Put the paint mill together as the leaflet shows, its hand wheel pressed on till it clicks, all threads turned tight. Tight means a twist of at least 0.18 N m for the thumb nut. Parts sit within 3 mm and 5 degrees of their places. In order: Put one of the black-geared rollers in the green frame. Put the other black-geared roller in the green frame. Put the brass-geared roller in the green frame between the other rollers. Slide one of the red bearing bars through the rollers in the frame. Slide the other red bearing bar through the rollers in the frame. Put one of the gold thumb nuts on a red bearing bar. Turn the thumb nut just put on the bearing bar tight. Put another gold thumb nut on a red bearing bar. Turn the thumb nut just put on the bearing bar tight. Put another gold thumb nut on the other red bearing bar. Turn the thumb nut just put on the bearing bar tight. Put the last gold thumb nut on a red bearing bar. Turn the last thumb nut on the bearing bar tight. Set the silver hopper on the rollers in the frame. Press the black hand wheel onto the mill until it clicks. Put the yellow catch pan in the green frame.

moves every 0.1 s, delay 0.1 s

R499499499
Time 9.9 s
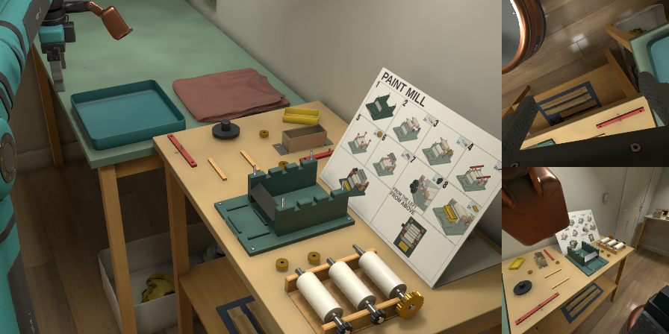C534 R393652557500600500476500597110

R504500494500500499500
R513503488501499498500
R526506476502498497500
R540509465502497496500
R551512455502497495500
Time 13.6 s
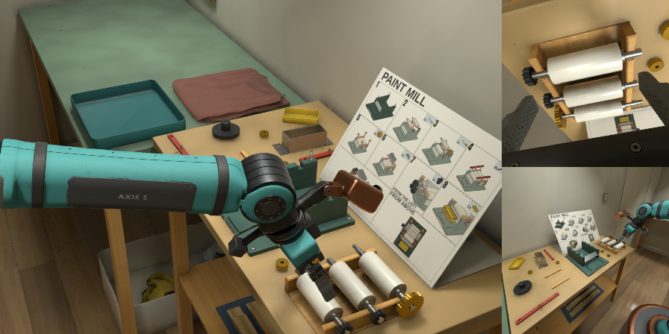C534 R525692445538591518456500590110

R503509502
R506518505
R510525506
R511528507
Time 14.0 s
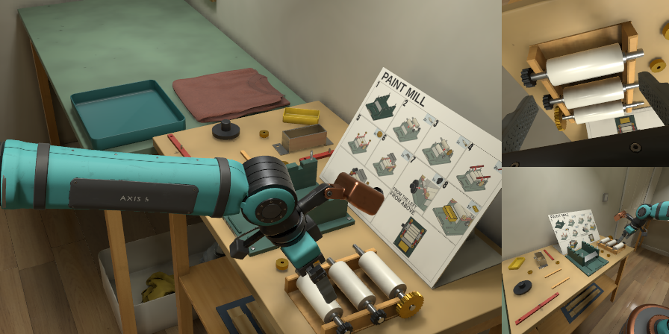C534 R527695446538591518457500590110

R511526506
R509523505
R506517504
hold
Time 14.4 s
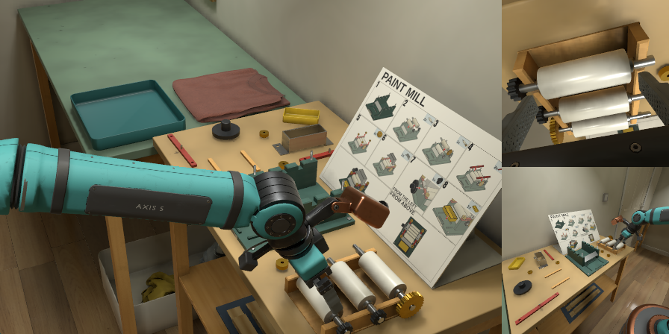C534 R530703448538591518457500590110

hold
hold
hold
hold
hold
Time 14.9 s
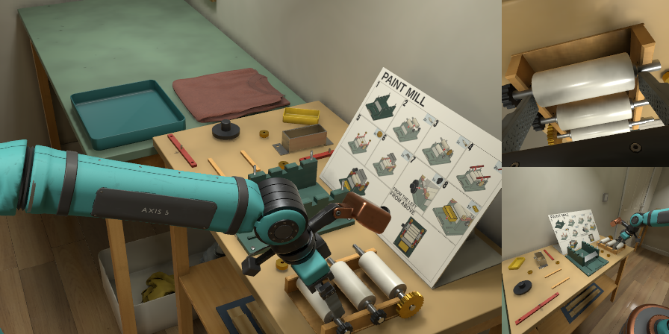C534 R531705448538591518457500590110

R499498499
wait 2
R499498500500500500460
R499498500500500500460
R499498500500500500460
R499498500500500500490
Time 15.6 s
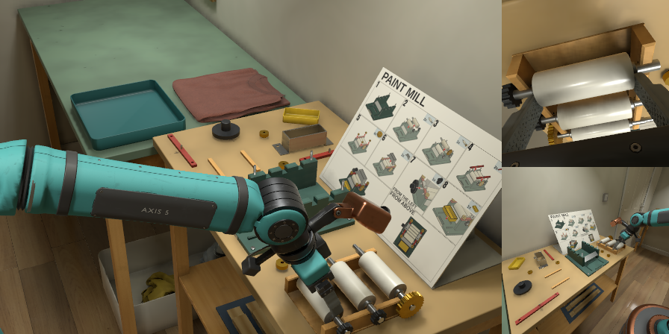C534 R531705448537591518457500590100

R499493500500500500490
R499484500500500500490
R499469501
R499454503
R499444514
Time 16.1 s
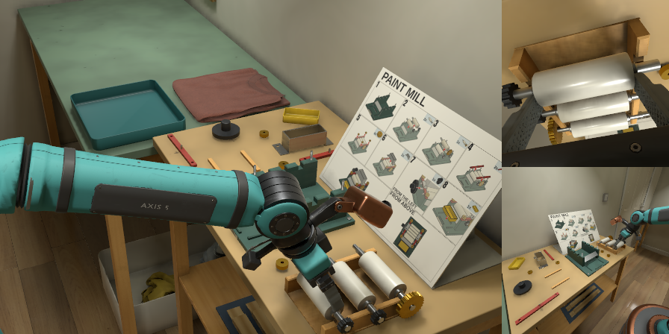C534 R531701449537591518457500590100

R500441532500500499500
R501449551
R502465569
R503481580
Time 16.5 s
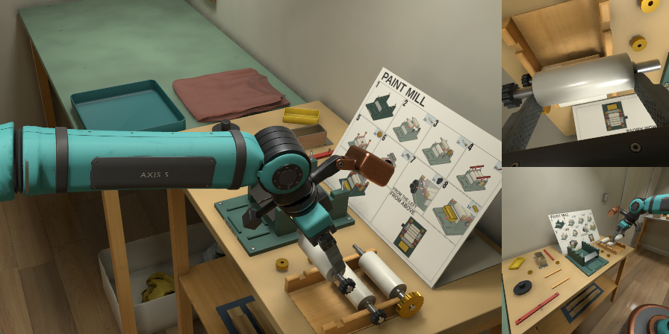C534 R531685458538591518457500590100

R503491586
R503495588
R503496589
R503496589
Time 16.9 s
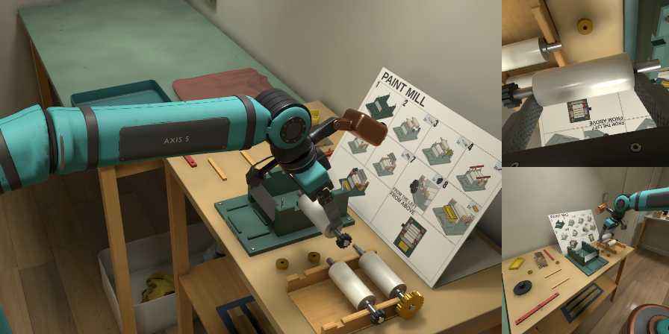C534 R532681486538591517457501590100

R503497589
R503499587
R502501584
R502505572
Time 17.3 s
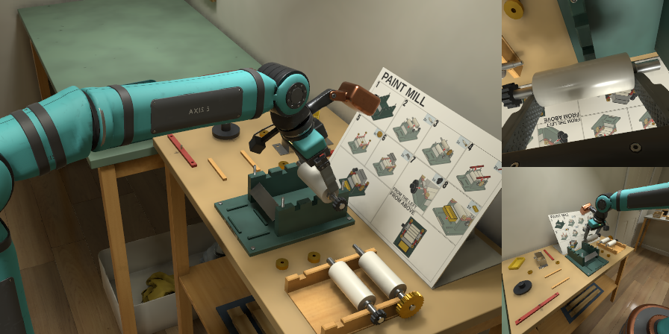C534 R533681513538591517457501590100

R501511555
R501512536
R500510518
hold
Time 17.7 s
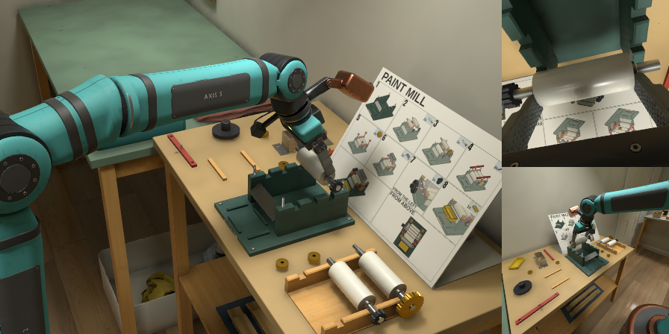C534 R534685527538591518457500590100

hold
R499498500
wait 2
R499506499
R499515499
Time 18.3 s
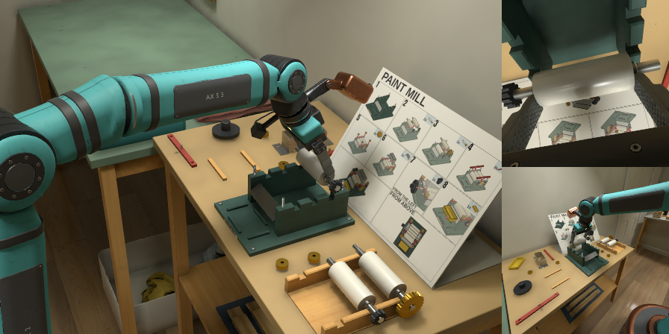C534 R534686528538591518457500590100

R499519499
R499519499
R499515499
R499512498
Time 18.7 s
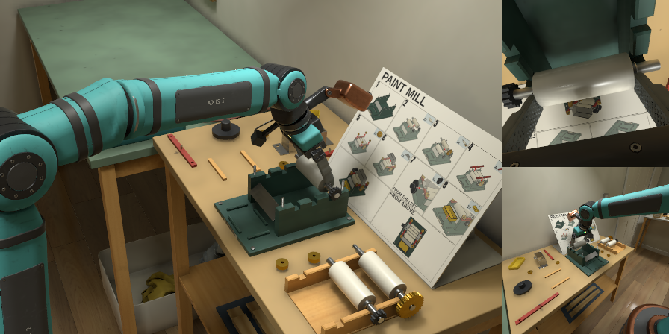C534 R534691528538591518457500590100

R499508498
hold
R499500499
hold
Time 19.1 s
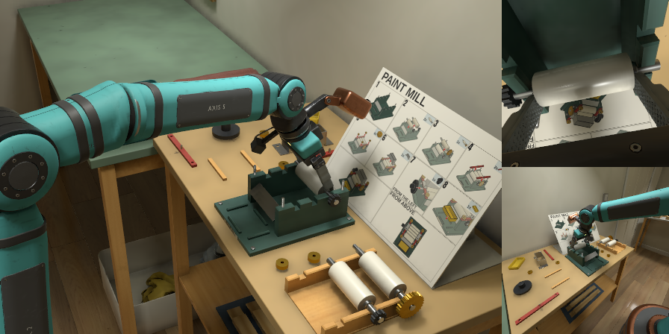C534 R534695528538591518456500590100

hold
R499499499500500500510
hold
hold
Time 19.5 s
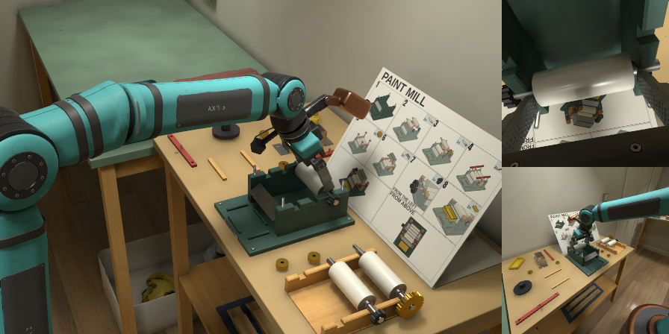C534 R534695528538591518457500590110

hold
R500494499
R499484499
R500473492
R501465479
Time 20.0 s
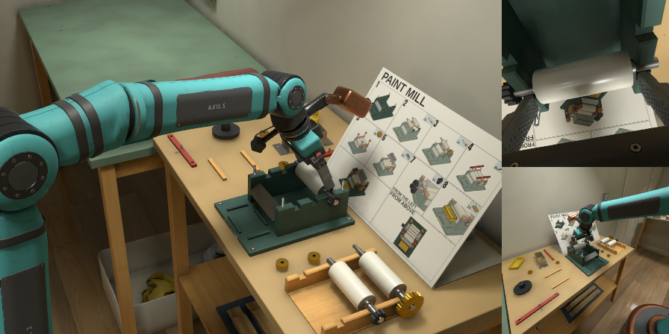C534 R534692528538591518457500590110

R503468459
R505479439
R506490424
R506498415500500499500
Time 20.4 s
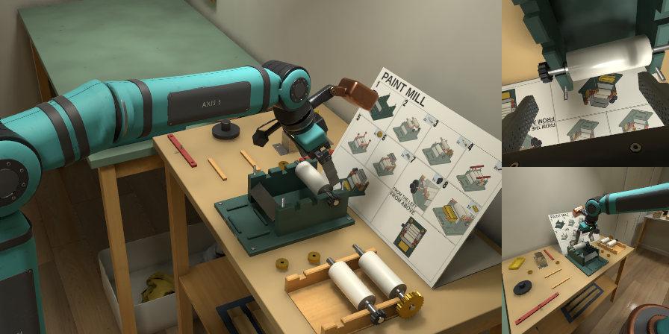C534 R535684516538591518456500590110

R507502412
R506504411
R507505411500500499500
R507505412
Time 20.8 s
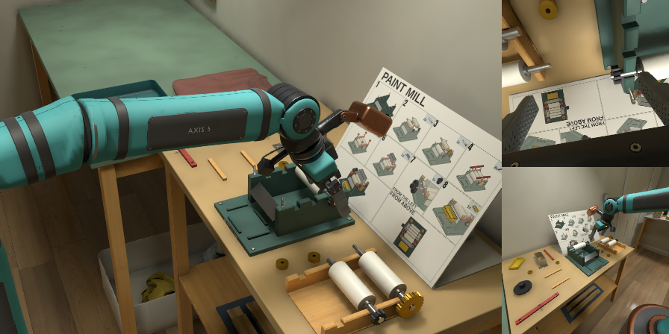C534 R538685487538590519456500590110

R507506413
R506508416
R505511428
R503516445
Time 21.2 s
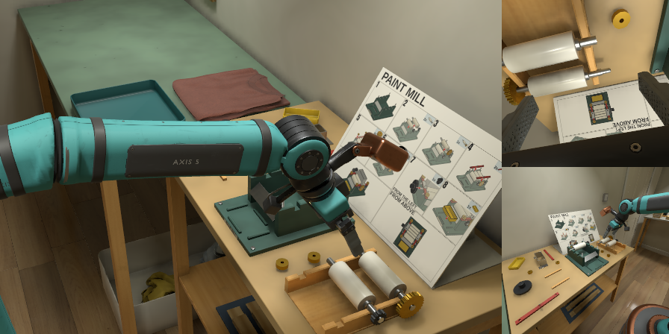C534 R540687465538590520456499590110

R502516465499501499500
R501512481
hold
hold
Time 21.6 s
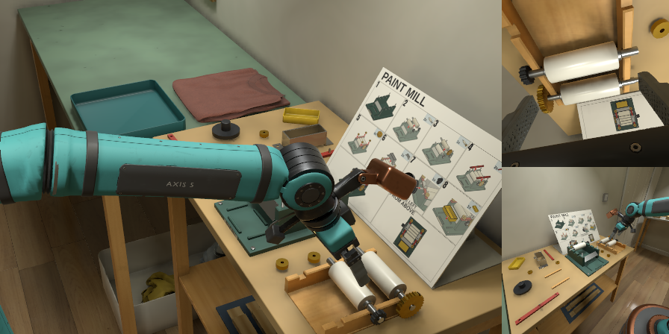C534 R541692454539590519457500590110

R499500499500500500500
hold
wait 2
R503508502
R507517504
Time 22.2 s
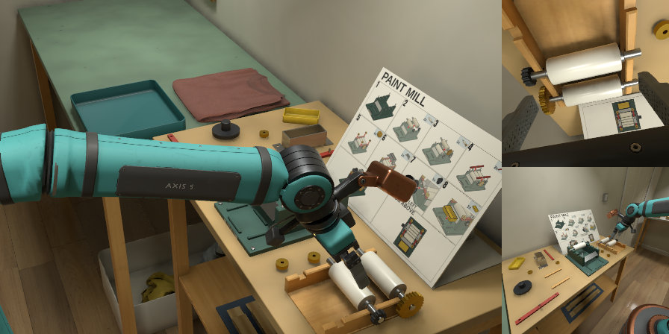C534 R541692453539590519457500590110

R511525505
R512528506
R511527506
R509523505
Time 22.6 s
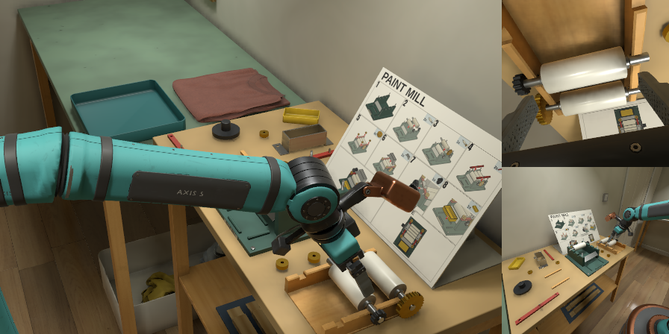C534 R544701455539590519457500590110

R506516503
hold
R501503501
hold
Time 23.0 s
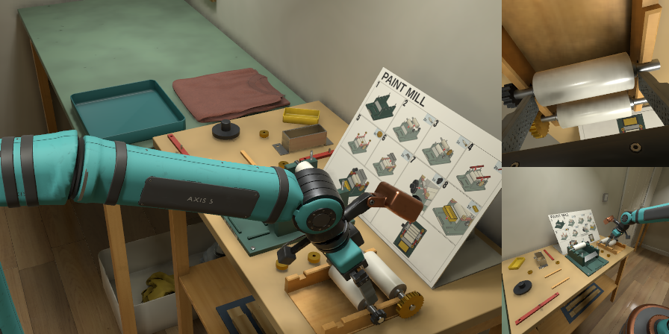C534 R546705456539590519457500590110

hold
hold
R499498500500500500460
R499498500500500500460
R499498500500500500460
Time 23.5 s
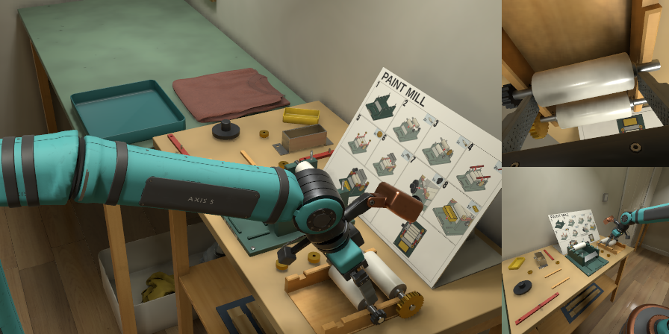C534 R546705456539590519457500590100

R499499500500500500490
R499497499500500500490
R499488499500500500490
R499477500
R497459505
R492448513
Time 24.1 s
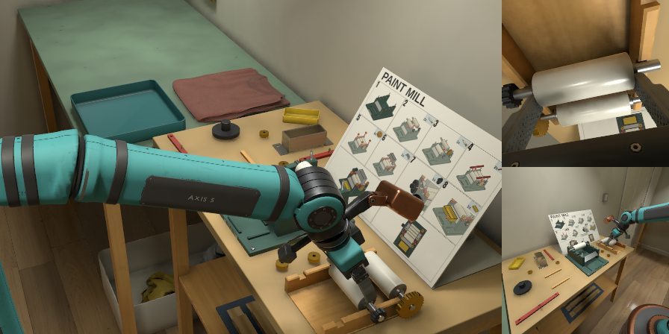C534 R546702456539590519457500590100

R483446531
R474453550
R466464566
R462473576
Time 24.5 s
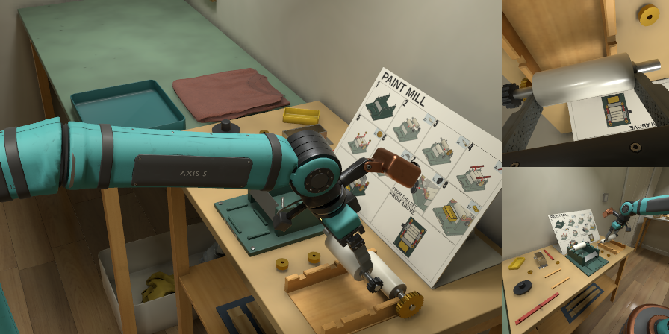C534 R542687465539590518457500590100

R459479580
R459482582
R459483582
R459485581501499500500
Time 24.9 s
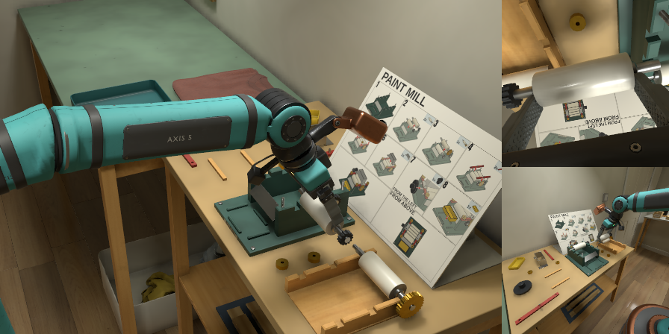C534 R531682486539590518457501590100

R460492578
R463501572
R471514555
R481522536
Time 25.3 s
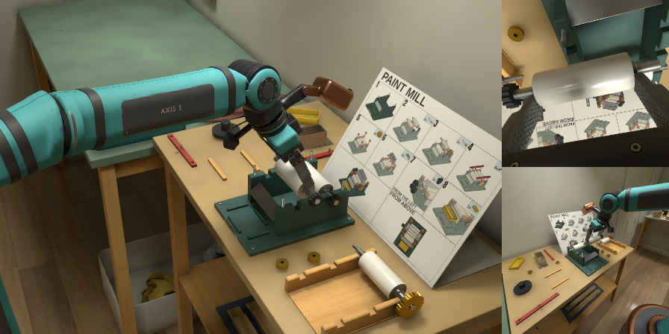C534 R520679510539590519457500590100

R490519518
R495512506
hold
hold
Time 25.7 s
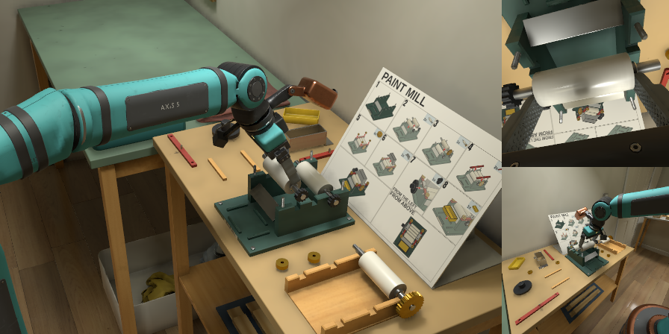C534 R515685519539590519456500590100

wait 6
R499497498
hold
hold
R500506498
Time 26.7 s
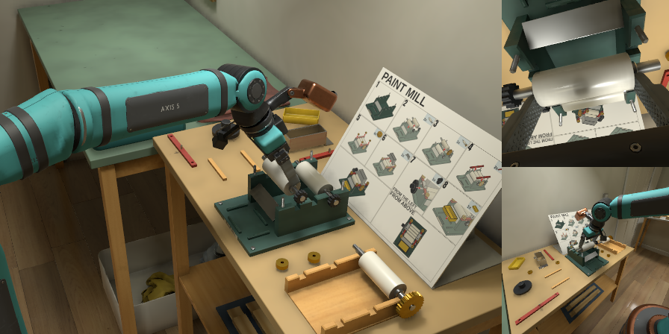C534 R515686519539590519456500590100

R500514499500500499500
R500519499
R500518499
R499515498
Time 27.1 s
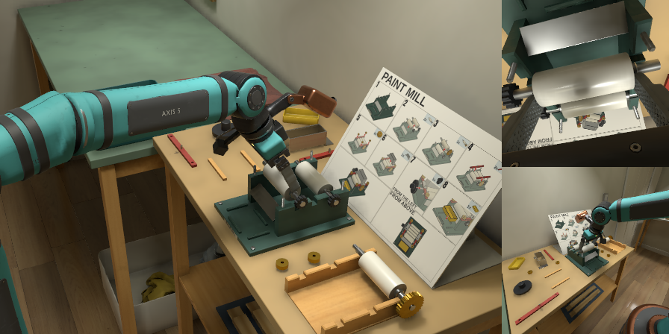C534 R515690519539590519456500590100

R499513498
hold
R499504499
R499500499
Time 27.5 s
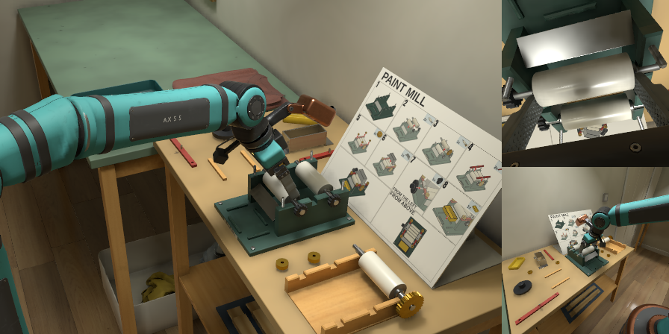C534 R515695519539590519456500590100

hold
hold
R499499499500500500510
hold
hold
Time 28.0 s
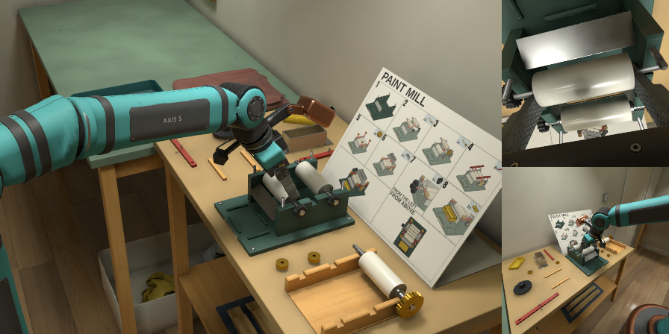C534 R515695519539590519456500590109

hold
R500494499
R500485499
R503474494
R509466484
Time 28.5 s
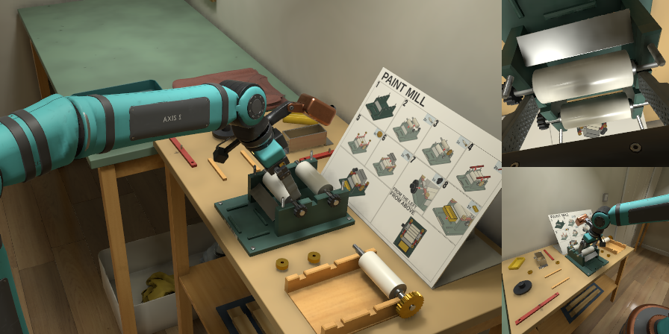C534 R516692519539590519456500590110

R519468469
R531477453
R540489441
R545498433500500499500
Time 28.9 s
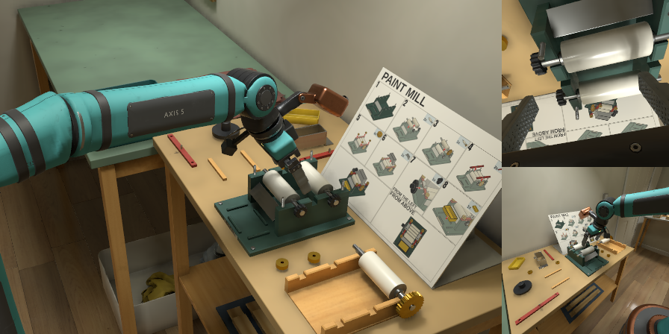C534 R521685510539590519456500590110

R547502430
R547504429
R547504429
R547505429500501499500
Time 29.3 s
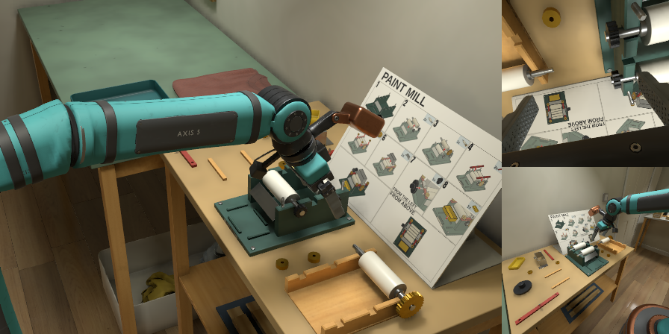C534 R536685490539590520456500590110

R547506430
R545508433
R538512442500500498500
R529516457
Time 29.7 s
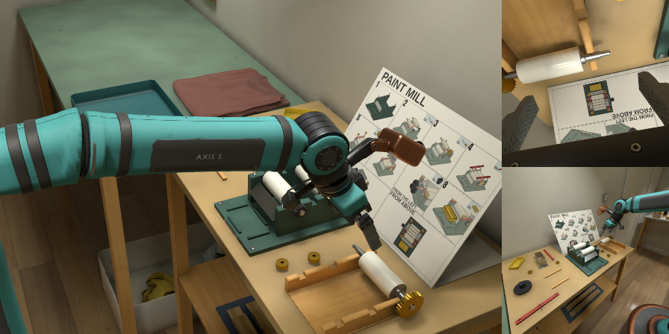C534 R551688467540589520456499590110

R518516472
hold
hold
hold
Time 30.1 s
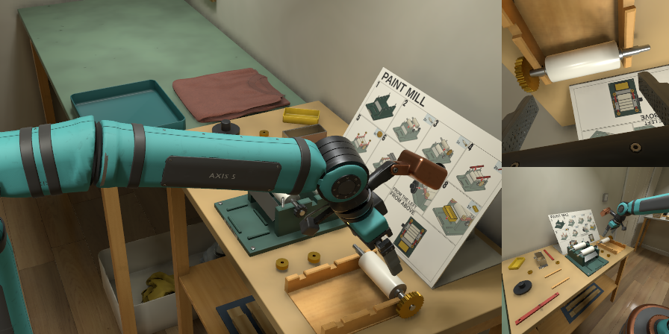C534 R556692460541589520456500590110

R499500499
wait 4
R499499501
hold
hold
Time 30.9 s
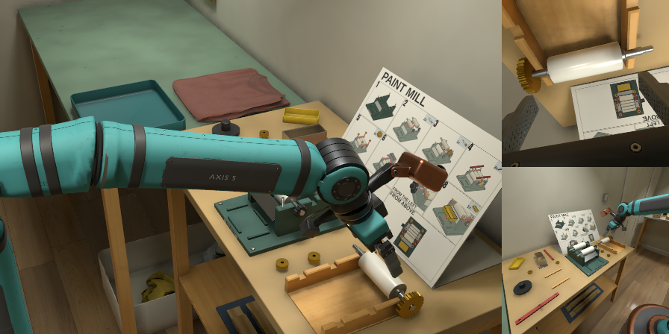C534 R556692460541589520456500590110

hold
hold
R503508502
R507517504
R511526506500500501500
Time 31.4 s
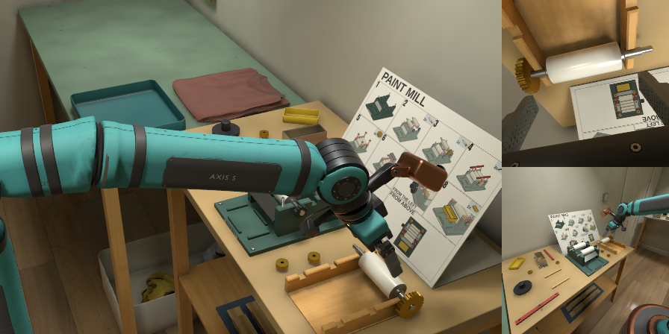C534 R556693461541589520456500590110

R512528506
R511526506
R510523505
R506516503
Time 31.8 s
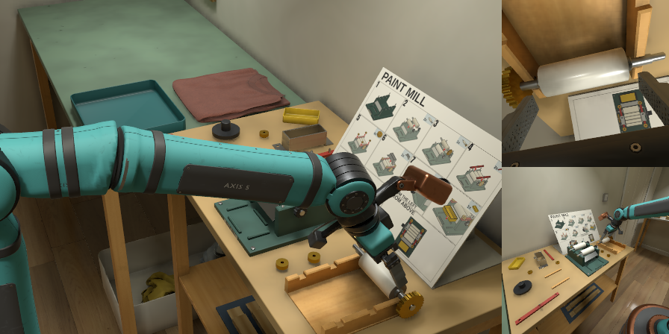C534 R561702463540589520456500590110

R503509502
hold
hold
hold
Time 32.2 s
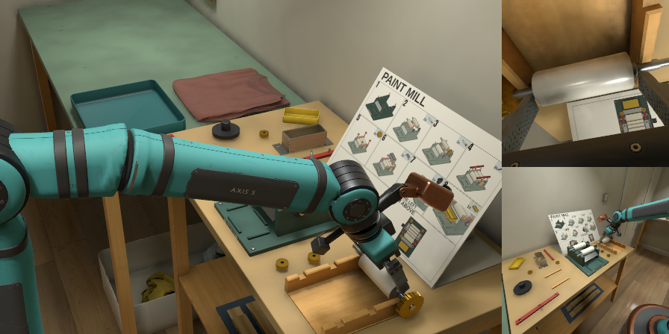C534 R561705464540589520456500590110

R500499500500500500460
R500499499500500500460
R500499499500500500460
R499499499500500500490
R499497500500500500490
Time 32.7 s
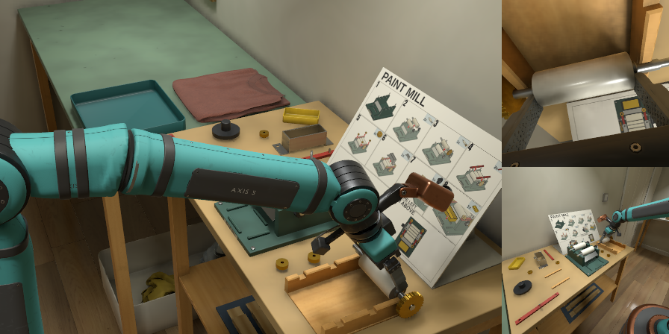C534 R562705464540589520456500590100

R499488500500501500490
R499476500
R498458502
R494444507500500499500
R485437522
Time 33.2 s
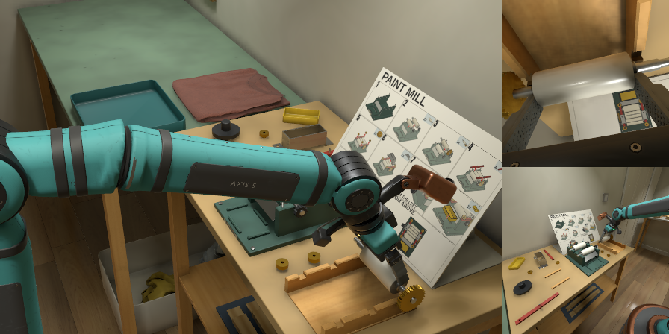C534 R562699464540590519457500590100

R475441539
R464456556
R458472568
R453484575
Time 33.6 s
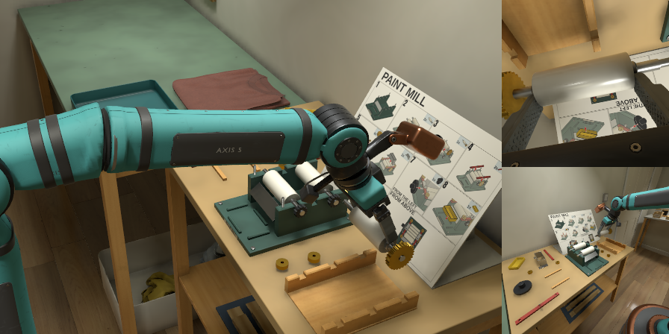C534 R555683475540590519457500590100

R451490578
R451492579
R451493578
R452495576
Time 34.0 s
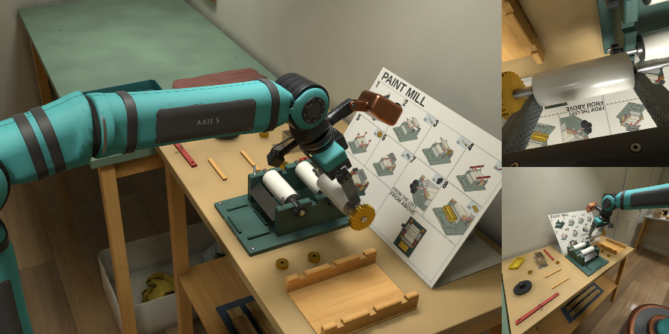C534 R540680498541589519457500590100

R455498572
R463505558
R473510543
R483510525
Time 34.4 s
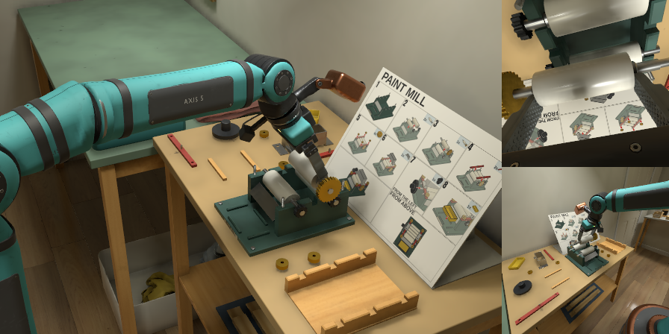C534 R528680519540589519457500590100

hold
hold
hold
hold
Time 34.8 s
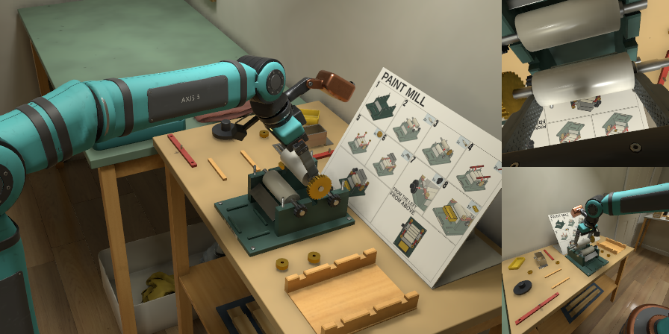C534 R525683524540589519457500590100

hold
hold
hold
R499497498
R499497497
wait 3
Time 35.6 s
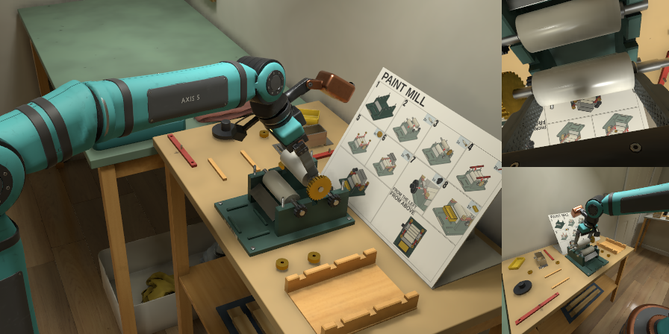C534 R525683523540589519457500590100

hold
R499506499500500499500
R499516499
R499522499
R499523499
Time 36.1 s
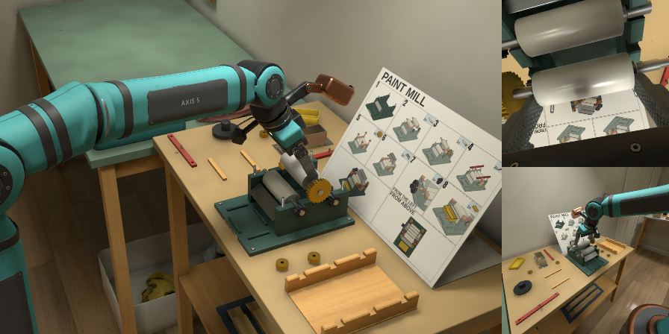C534 R525686523541589519457500590100

R499521498
R499518498
R499512498
hold
